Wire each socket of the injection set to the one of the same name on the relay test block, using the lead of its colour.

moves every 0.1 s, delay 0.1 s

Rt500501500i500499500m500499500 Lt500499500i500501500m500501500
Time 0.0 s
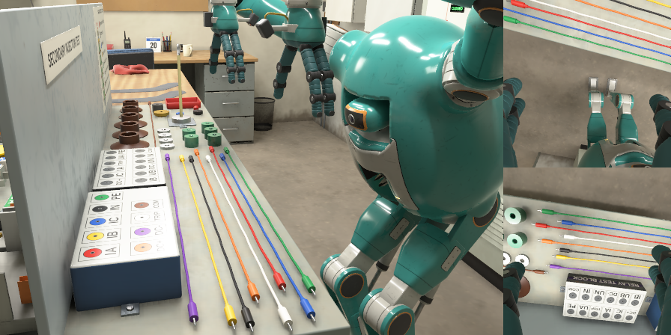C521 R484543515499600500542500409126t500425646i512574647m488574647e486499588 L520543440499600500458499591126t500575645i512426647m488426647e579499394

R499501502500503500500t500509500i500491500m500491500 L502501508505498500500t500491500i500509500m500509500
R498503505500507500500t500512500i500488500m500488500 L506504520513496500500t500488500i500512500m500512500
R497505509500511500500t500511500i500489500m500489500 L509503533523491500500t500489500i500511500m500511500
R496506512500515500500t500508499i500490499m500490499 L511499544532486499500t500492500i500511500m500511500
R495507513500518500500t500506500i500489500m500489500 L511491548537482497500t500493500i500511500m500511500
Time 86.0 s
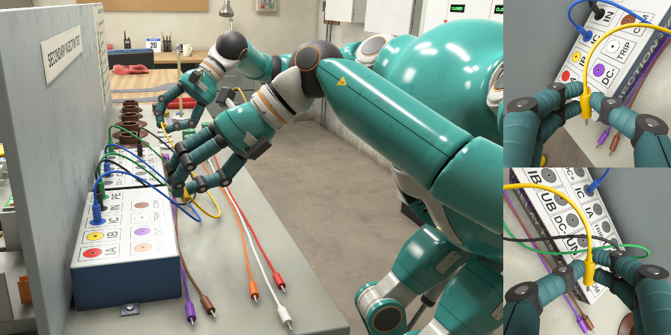C521 R453570495436569467423442528004t500491644i512511646m488512646e515554580 L477564392424565501550558564004t500510645i512489646m488489647e574555347

R507496472478511506500 L481495505520487518500
R507495473478511506500 L479499502520487519500
R507495472477511506500 L478501499520487519500
R507494472477511506500e502535473 L478502498520487519500
R507495471478511506500e503535468 L477502498520487519500
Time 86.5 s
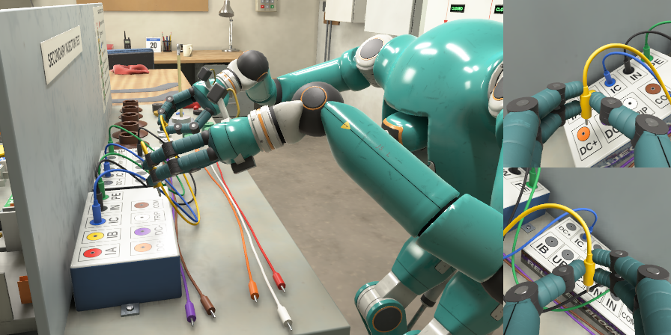C521 R456566479422545457438454564004t500491644i512511646m488512646e516570571 L467561395406535500515539591004t500510645i512489646m488489647e575574355

R503495472478512506500e505535463 L477501498519488518500
R499495472477512506500 L478501498517489517500
R491496475478511506500 L478502498510493511500
R483498481480510506500 L480503497e488503512
R480503486486507504500 L481504497500499501500e489496504
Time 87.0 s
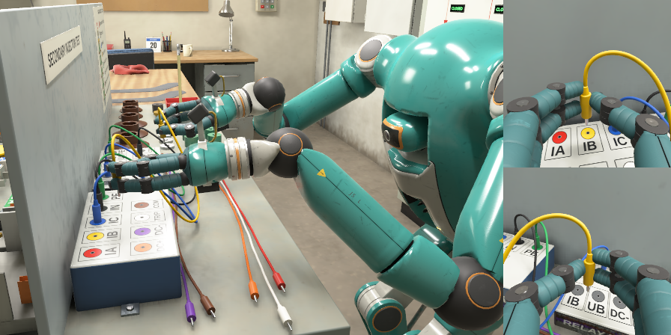C521 R456563464410519462458482589004t500491644i512511646m488512646e519589552 L454561393401509488488509599004t500510645i512489646m488489647e571594373

R480508490492504503500 L484508498
R483516494496502502500e505506494 L488515499
R488527497e508508500 L492522499
R494530498e510510502 L496524499
R499529500e511510503 L499522500
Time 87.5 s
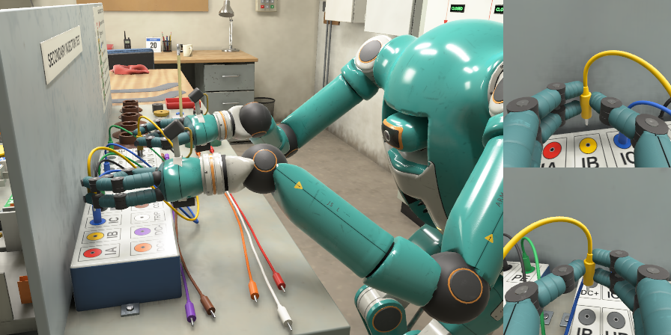C521 R446570460406509467466494594004t500491644i512511646m488512646e523595544 L447567392401508487487509599004t500510645i512489646m488489647e568595376

R500517500 L500513500
L500505500
R500500500
hold
hold
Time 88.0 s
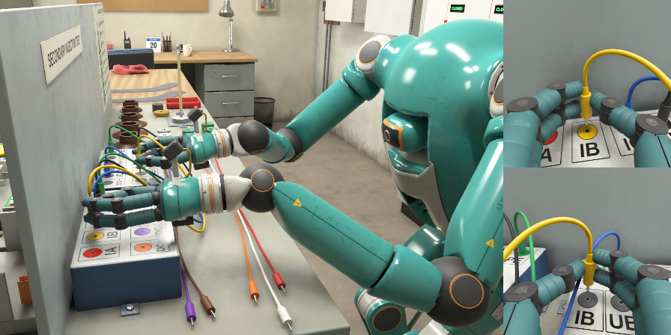C521 R446578459406509466466494594004t500491644i512511646m488512646e526598545 L446573392401508487487509599004t500510645i512489646m488489647e570597378

R501503500501500500500 L500503500500500499500
R501506499503500500500 L500505500
R501506499 L500506500
R500505500 L500506500
R500509500 L500508500
R500511500 L500510500
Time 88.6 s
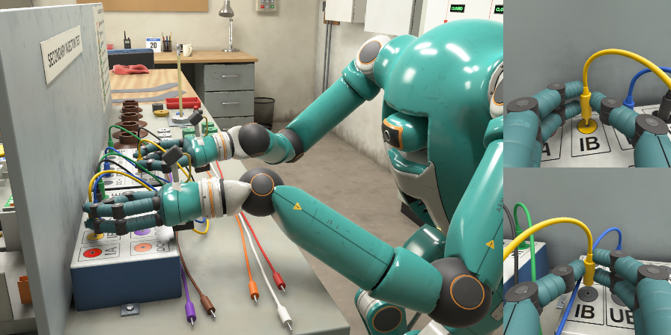C521 R446580459406510467466491594004t500491644i512511646m488512646e526598545 L446576392401509487487509599004t500510645i512489646m488489647e570598378

R500508500 L500508500
L500507500
hold
hold
R500507500 L500511499
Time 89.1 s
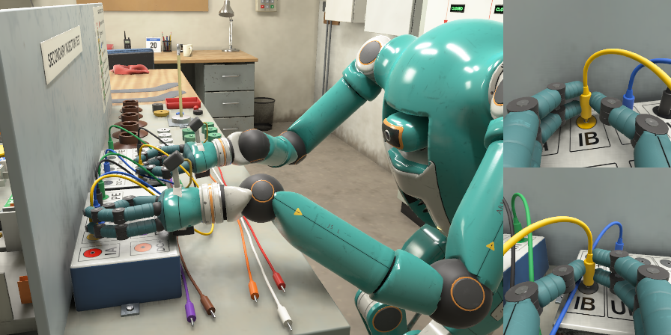C521 R446583459406509467466491594004t500491644i512511646m488512646e528600545 L446577392401508487488509599004t500510645i512489646m488488647e571599380

R500512500e502502502 L500516500
R500515500 L500517500
R500518500 L500520499
R500517500 L500521499501500497500
R500517500 L499520500
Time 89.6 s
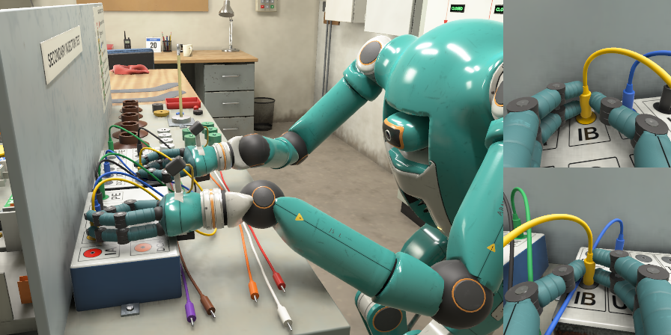C521 R446584459406507466466491594004t500491644i512512646m488512646e529600545 L447579392401506487488509599004t500510645i512489646m488488647e572601381

hold
R500516500 L500517500
R500509500 L499510500
R500503500 L499504500
R500502500 L500503500
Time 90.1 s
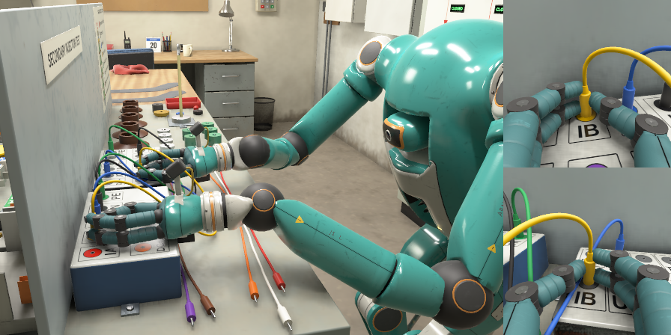C521 R446584459406507467466491594004t500491644i512512646m488512646e529600545 L446580392401507487488509599004t500509645i512489646m488488647e572601381

L500503500
hold
hold
R500500500500500500500 L500500500500500500500
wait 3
Rt500526483i500476488m500476488 Lt500471481i500524487m500526486
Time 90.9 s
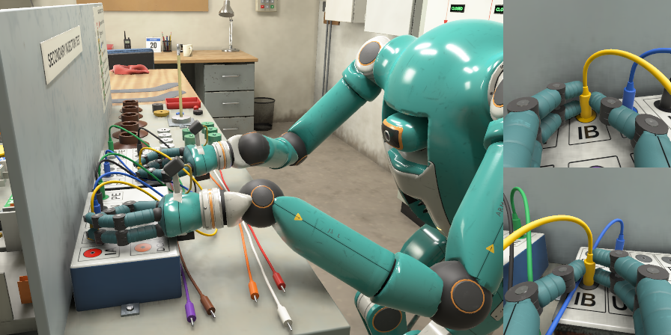C521 R446584459406509467466491594004t500491644i512511646m488512646e528600545 L446580392401508487488509599004t500510645i512489646m488488647e572600380

Rt500516491i500485493m500485493 Lt500482490i500515493m500517492
Rt500500499i500498498m500497498 Lt500499498i500502498m500503498
Rt500492502i500504501m500504501 Lt500507501i500495500m500496500
Rt500492502i500505501 Lt500508501i500494501m500495500
Rt500492502i500505501m500504500 Lt500507501i500494501
Rt500496501i500503500m500502500 Lt500503500i500497500
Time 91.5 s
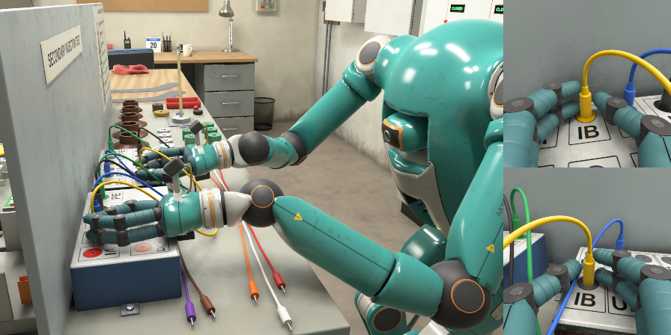C521 R446584459406509467466491594014t500484645i512515647m488515647e528600545 L446580392401508487488509599015t500516645i512485647m488484647e572600380

Rt500499500i500501500 Li500499500m500500499
R504499502t500501500 L503500500t500499500i500501500
R514493506500500499500i500499500 L513497502500500499500
R524483510503498498500 L523492503
R528470512508493495500e485482522 L530487504m500500501
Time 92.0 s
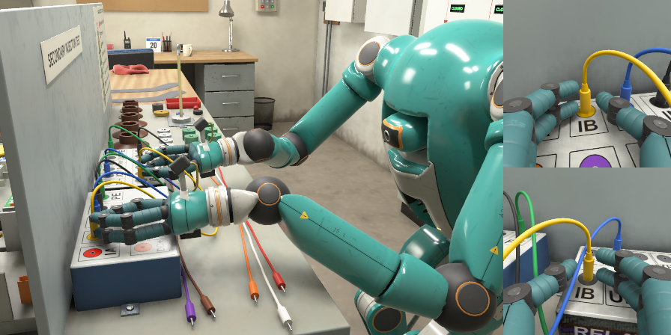C521 R450582461406510466465491593018t500482646i512517647m488517647e529601546 L450578393401509487488509599017t500518645i512483647m488484646e573601380

R526465519514488491500e474465533 L534484505
R520473531519485489500e476454547 L534483505
R515485541520483488500e485448557 L532481504498502497500
R510494543519484488500e494448558 L529483503492509489500
R507498543518485489500 L528485501486514482500
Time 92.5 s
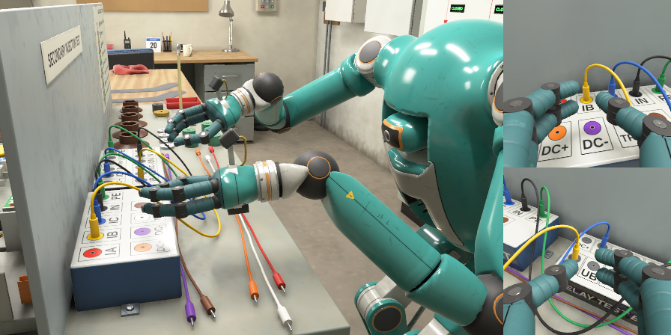C521 R462570476421538452441474577017t500482646i512516647m488517647e521583567 L468570395401513490491512599017t500518645i512484647m488484647e582601374

R505499541517486489500 L528488499484516480500
R504500542517486489500 L529491498485516479500
R505500543518485489500 L530495496485516479500e511438462
R505500541517485488500 L530498495485516480500
R505499540517486488500 L530500494485516480500
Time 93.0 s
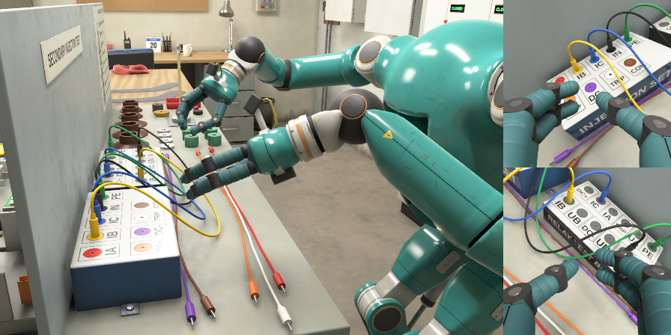C521 R466570499444568452418467547017t500482646i512516647m488517647e525557591 L484565394412547509528536589017t500518645i512484647m488484647e587572348

R505501541517486489500 L529502494485516479500
R505504540517485489500 L527507494485516479500
R505507539517485489500 L525512495485516479500
R505511538518485489500 L523516496485516479500
R505514537518486490500 L522518497485516480500
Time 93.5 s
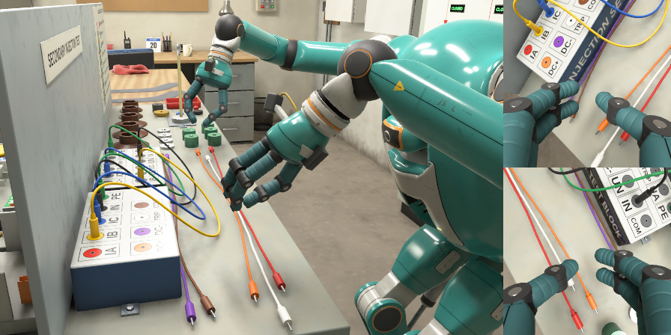C521 R469573521472590466404476514017t500482646i512516647m488517647e529543597 L499569391440579512567541563017t500518645i512484647m488484647e590550341

R505514537517486490500 L521520496485515480500
R505515536517486489500 L519521496485515480500
R504518534517486489500 L516524498485516480500
R503522529516487491500 L512526499486514482500
R502526517511491494500 L506524500491508489500
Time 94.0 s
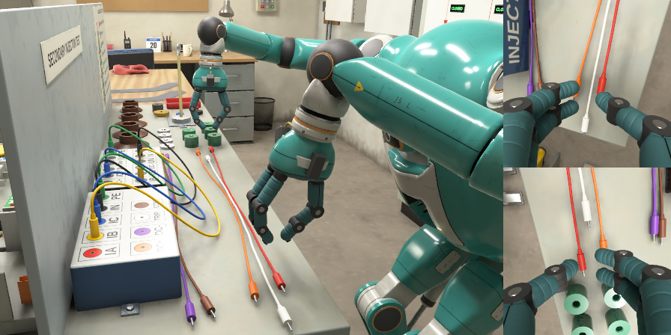C521 R472582541497600492401496483017t500482646i512516647m488517647e527541596 L510582390475597500593524529017t500518645i512484647m488484647e581547343

R501523505506495497500 L501518500497503495500
R501513501 L500510499499501499500
hold
hold
hold
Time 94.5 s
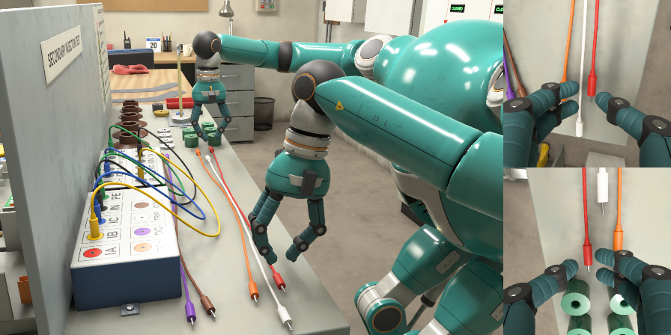C521 R473589544502600500403502477017t500482646i512516647m488517647e526544594 L511588389482598495596519523017t500518645i512484647m488484647e577550345

Rt500502499i500499499m500499499 L500507501500499500500t500499500i500501500m500502500
Rt500506498i500496499m500496499 L500515501t500494498i500505498m500506498
Rt500503499i500499500m500498500 L500517501501499500500t500497500i500503500m500503500
R500501500t500506498i500496499m500496499 L500515500t500494498i500505498m500505498
R500507500501500500500t500498501i500501501m500500501 L500513500t500500501i500500501m500499501
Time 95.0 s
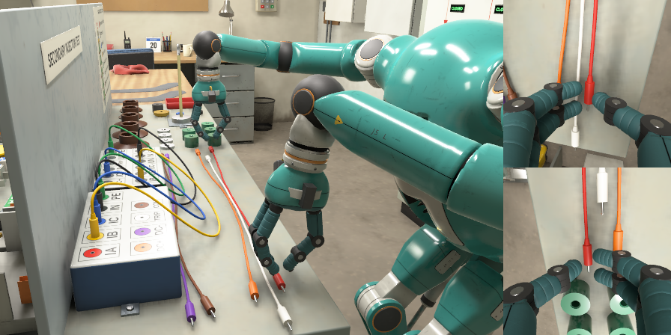C521 R473589544502600500403502477011t500486644i512514646m488514646e526544594 L511593390482598496595519524010t500514645i512487646m488488646e578552345

R500514499 L500510501
R500516499 L503505501m500498501
R500514500 L505502501500500498500
R500510500 L501501499502500489500
R500508500 L495502498505500481500e475498511
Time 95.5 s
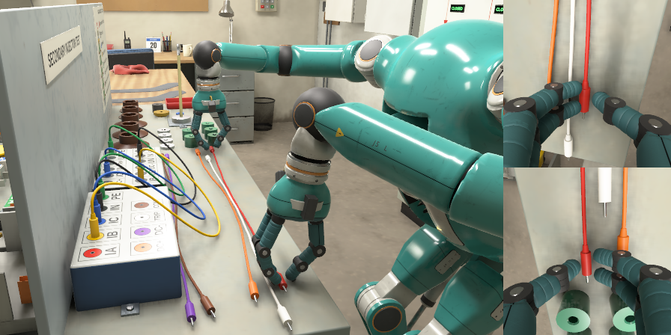C521 R473595544502600501403502477013t500484645i512514647m488514647e526546594 L513597390485599496596516524010t500514645i512487647m488486647e579554345

R499507500 L495503499504500485500e480494508
R500505500 L498503500e493494502
R501503500m500501500 L501502500500500499500e499497500
hold
Rm500501500
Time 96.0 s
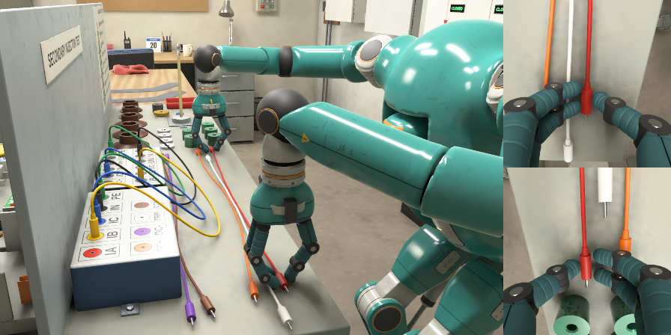C521 R473597544501600501403501477013t500484645i512514646m488514646e526547594 L512598390502600501597498525010t500514646i512487647m488487647e572552348

hold
hold
Rt500504500i500497500m500497500 Lt500496500i500504500m500504500
Rt500505500i500496500 Lt500495500i500505500m500505500
Rm500496500 Lt500499500m500505500
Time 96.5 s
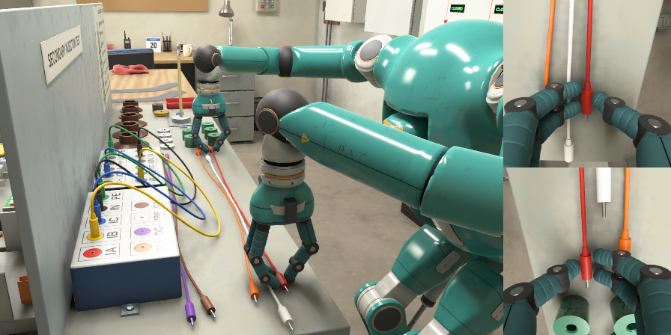C521 R473597544501600501403501477010t500486645i512513646m488513646e526547594 L512598390502600501597498525008t500513646i512488647m488488647e572552348

Rt500499500i500499500m500501500 Lt500496499i500503499m500503499
Rt500503498i500498499m500499499 Lt500494497i500504498m500505498
Rt500504498m500498499 Lm500504498
hold
R501500500 L500500500
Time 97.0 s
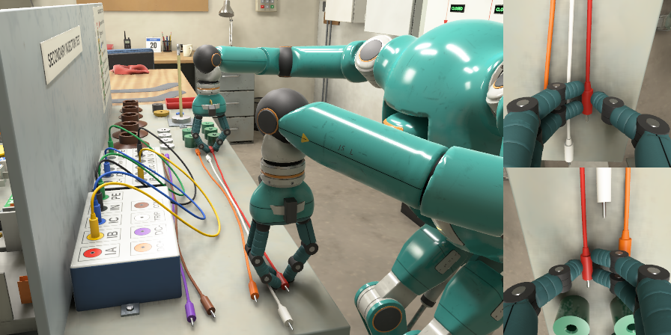C521 R473598544502600501403502477008t500487645i512512646m488512646e526547594 L512598390502600501597498525006t500512646i512489647m488489647e572552348

R501497500 L500497501
R500494499 L500494501t500495499
R500492499 L500492501
R500495499 L500495500m500503499
R500498500 L500498500
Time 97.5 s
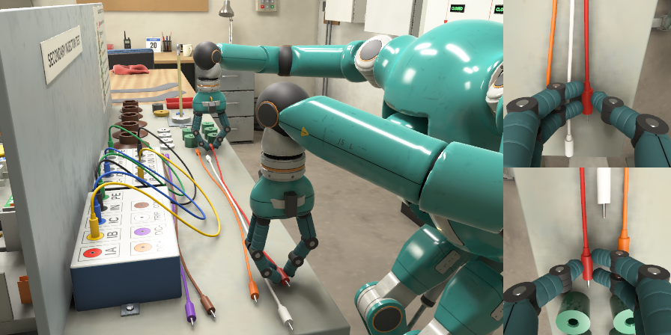C521 R473595543502600501403502477008t500487645i512512646m488512646e526547594 L512595390502600501597498525006t500512646i512489647m488489647e571551348

hold
hold
R500496494500500503500 L496494501499500503500
R498491487500499507500 L492488502497501506500
R495486479500499512500 L486483501495501510500
R491484474499499514500 L480480499494502513500
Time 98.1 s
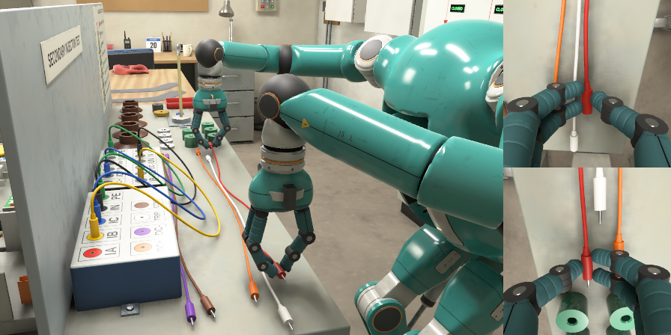C521 R472593541497600501403497476008t500487645i512512646m488512646e525546594 L510593390498600499597503524006t500512646i512489647m488489647e571550348

R485485473499498515500 L476480497493502514500
R480487475499498516500 L474483497493501514500
R478488476499498516500 L473484497494501515500
R477488476499499515500 L473484496494502514500
R477489476500499514500 L474485495494502512500
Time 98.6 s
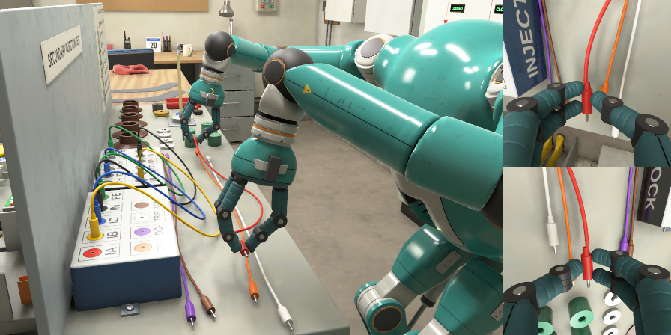C521 R463585527469595499408470474008t500487645i512512646m488512646e521547589 L496583389472595487593530520006t500512646i512489647m488489647e568547349

R476491476500499512500 L473487495495501510500
R475496475 L470491495497501507500
R476501476 L470497496
R481506482500500501500 L477504496
R487509489e494502489 L486508498
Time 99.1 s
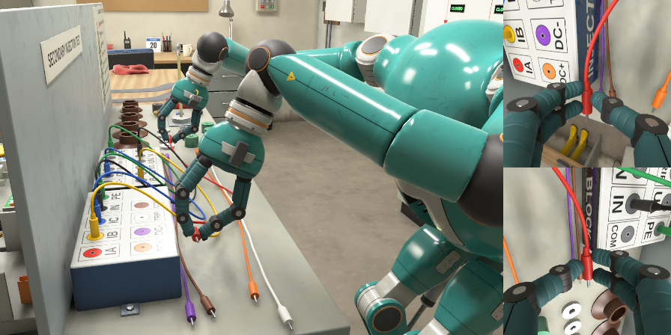C521 R450582514455589498414456473008t500487645i512512646m488512646e512551577 L481577386458589481588545515006t500512646i512489647m488489647e562546353

R492510495 L492510498
R495510498 L495510498
R498511495 L496512500
R500511491t500502500i500496499m500496499 L496513503
R500510492 L497512503
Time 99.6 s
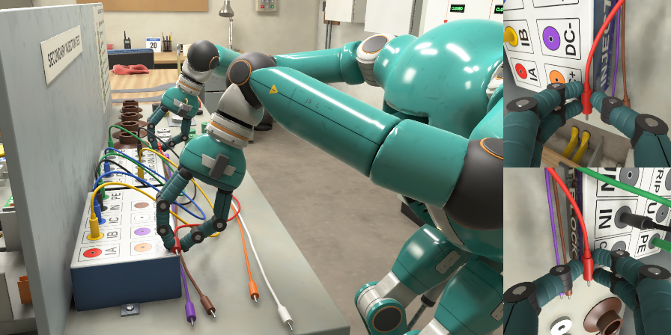C521 R445586510453588498415455473008t500488645i512513646m488513646e510553573 L476581385457589481588545515006t500512646i512489647m488488647e560549355

R500509497 L499509502500500499500t500495498m500505498
Lm500506498
hold
Rt500506498i500494499m500494498 Lt500492496i500507498m500508497
Rt500516493i500486495m500486495 Lt500482491i500515494m500516493
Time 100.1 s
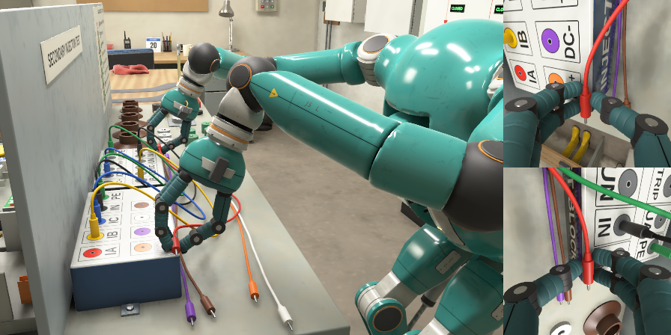C521 R445586509452588498416453473008t500487645i512513646m488513646e510553572 L476582386457588481587546515007t500511646i512488646m488487647e560549355

R500508499t500526485i500478490m500478489 Lt500472483i500523489m500525488
R500505499t500530481i500474487m500474486 L499504501t500468479i500527487m500528486
R500499500i500473486 L500499500
R503490501499500499500 L502492500e499491499
R506481502496502500500t500529481i500475487m500476487 L504484501501499500500
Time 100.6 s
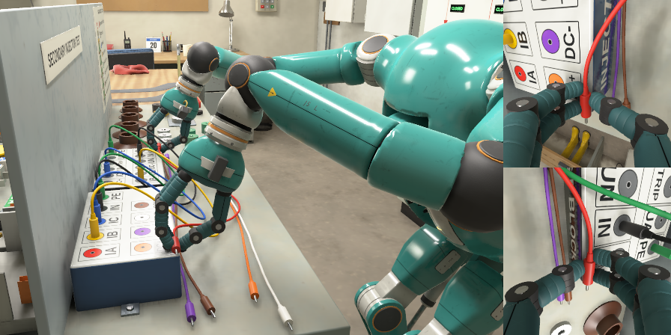C521 R445586509454589498415455473004t500490644i512512646m488511646e510553572 L476581386458589481588545515004t500510645i512489646m488488646e560549355

R508475501488506502500t500524485i500479490m500479490 L507480501508495507500
R508475498481510504500t500520489i500482493m500483493 L508480501515490513500
R509480492478511505500 L507481499519488516500
R508483485477512505500i500482492 L506481499520487518500
R507487481477512505500 L505482498520487518500
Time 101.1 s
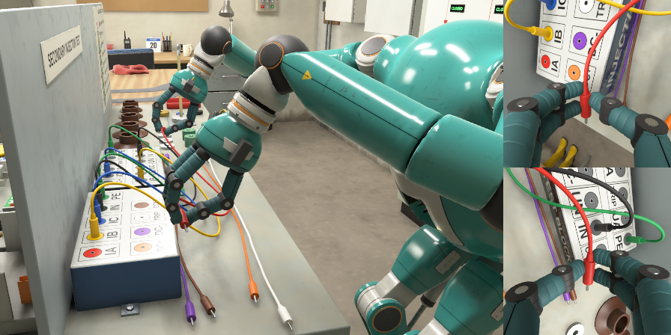C521 R449574506446582480416445501005t500490644i512512646m488512646e514553578 L478571386443582493574555539004t500510645i512489646m488488647e568547349

R507491479478511505500 L503482497520487518500
R506493478478512506500 L497484496520487518500
R506493477477512506500 L492487496520487518500
R505493476477512505500e504523494 L486492496520487518500
R503494477477512505500 L483496497520487518500
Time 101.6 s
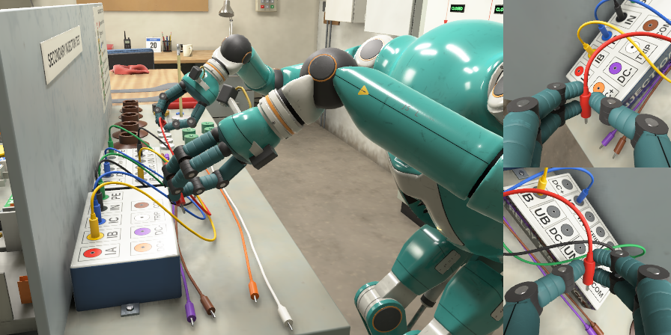C521 R452568494432563462427446542005t500490644i512512646m488512646e517562579 L477562384419559502541553575004t500510645i512489646m488488647e581553344

R497495477477511506500 L481499498520487518500
R491496479477511506500 L481501498520487518500
R485498483478512505500 L481502498519487518500
R480500486478512505500m500482492 L480502498519487518500
R477501489477512506500t500522487i500480491m500481491 L480502498519487519500
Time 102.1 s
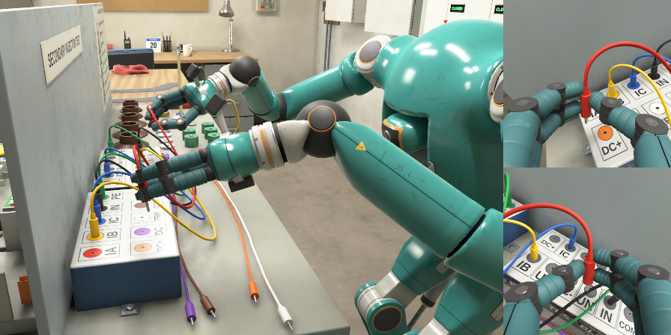C521 R448566483418538458445465576005t500490644i512512646m488512646e519579570 L466561383404529497506528596004t500510645i512489646m488488647e582574351

R476501491477512506500t500525485i500478489m500478489e512533471 L480502498518488518500e488546541
R474501490477512506500t500528483i500476488m500476488e512531466 L478502498512492512500e485527531
R471503489478512506500t500529481i500474487m500475487e511527461 L476504497505496505500e484509519
R467514487486508504500e506517466 L476515497e487505514
R467524487e500506477 L478527497e493507513
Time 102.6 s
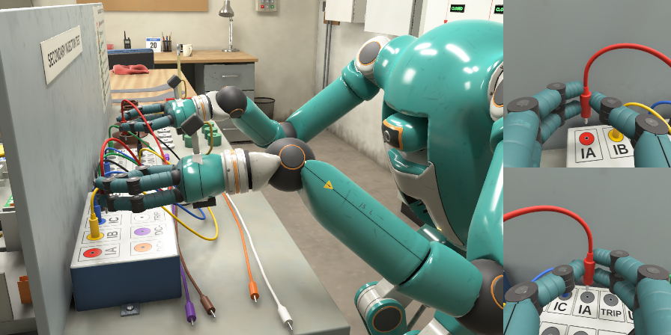C521 R433566477407512466465496594004t500490644i512512646m488512646e525595552 L454562381401510487487505599004t500510645i512489646m488488647e575592367

R478530492e503505487 L486530499e500510511
R492528498e508508495 L496523500e504509507
R500517500t500527483i500476488m500477488 L501513500
R501506500t500521488i500481491m500481491 L501505500
Rt500520489i500482492m500482492
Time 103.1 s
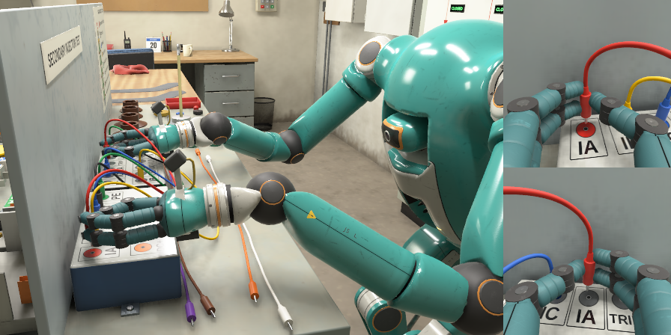C521 R425578474406511467466497594004t500490644i512512646m488512646e527599545 L449574380401510487487505599004t500510645i512489646m488488647e575596372

hold
hold
R500503500504499502500 L500502500
R500505500508499504500 L499504499499500500500
R500506500506499503500 L499505499
R500506500 L500504500
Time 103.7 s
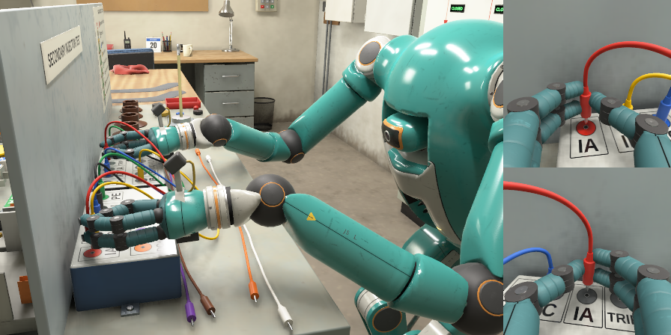C521 R425579474406511467466490593005t500490644i512512646m488512646e527599546 L449575380401510486487506599004t500510645i512489646m488488647e575596372

R500509500 L500507501
R501511500 L500511500
R500508500 L500509500
Rt500524486i500479490m500480490 L500505500
Rt500526484i500477489m500477489
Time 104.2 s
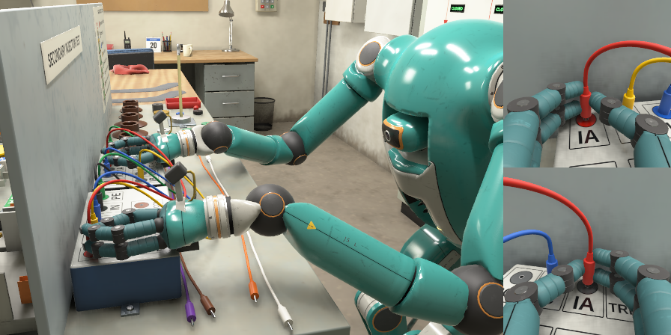C521 R426583474406510466465488593005t500490644i512512646m488512646e529601546 L449578381401509487487506599004t500510645i512489646m488488647e576598373

Rt500529481i500474487m500475487
hold
hold
R500499501
R500496501
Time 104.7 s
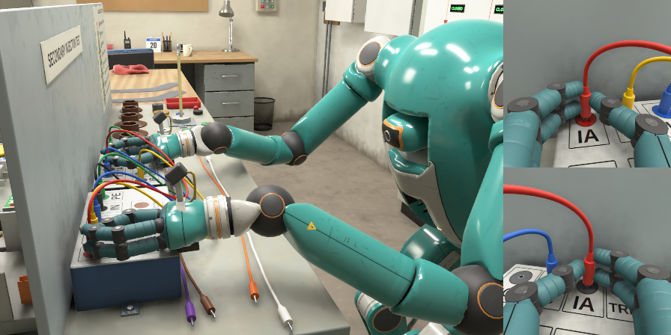C521 R425583474406510466465488593004t500491644i512512646m488512646e529601546 L449578381401509486487506599004t500510645i512489646m488488647e576598373

R499493500
R499490500e494495503
R500488500e494494503
R500492500t500527483i500476488m500477488
R500495500t500521488i500481491m500481491
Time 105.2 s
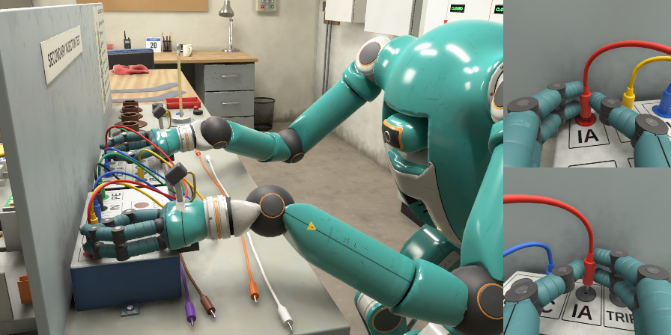C521 R425580474406510466465489593004t500491644i512512646m488512646e527599547 L449578381401510486487506599004t500510645i512489646m488488647e576598373

Rt500520489i500482492m500482492
hold
R499500500
R499501500
R499504500501500500500
R500508500
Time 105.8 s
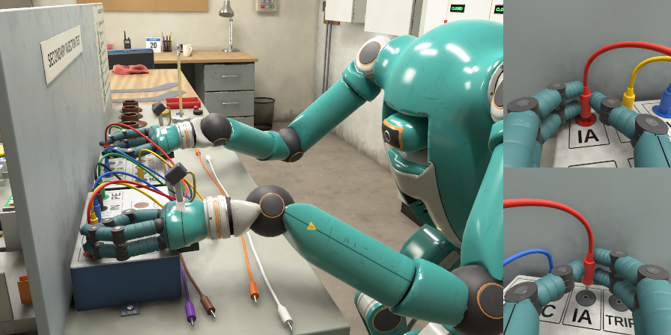C521 R425579474406510466465488593005t500490644i512512646m488512646e527598547 L449578381401510486487506599004t500510645i512489646m488488647e576598373

R505507502
R510503505
R513501506
R512499505
R503497502
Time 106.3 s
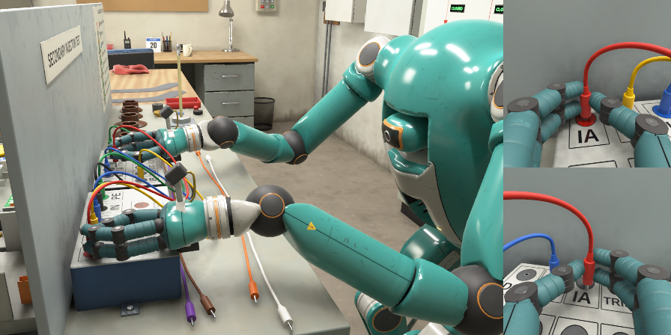C521 R430581476406510467465488593005t500490644i512512646m488512646e530601549 L449578381401510487487506599004t500510645i512489646m488488647e576598373

R493494497e492493499
R487495494
R486498493
R491499495
hold
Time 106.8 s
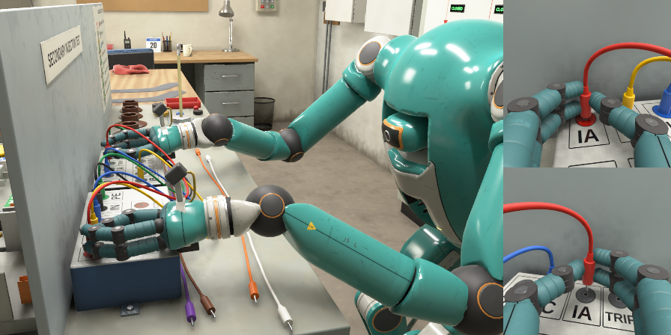C521 R425579474406510467465488593005t500490644i512512646m488512646e527599547 L449578381401510486487506599004t500510645i512489646m488488647e576598373

hold
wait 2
R500503500
R500506500501500500500
R500506500
R500505500
